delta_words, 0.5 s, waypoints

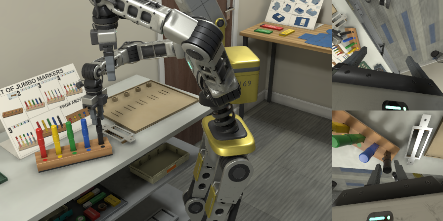R -307 777 1401, 0 100 0, 41 0 91, 37. L -173 418 1051, 0 100 0, 14 0 -99, 110. Base. Camera 935, -2 47 88, 100 4 0

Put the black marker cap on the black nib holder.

R up 75 L right 0 B500500500
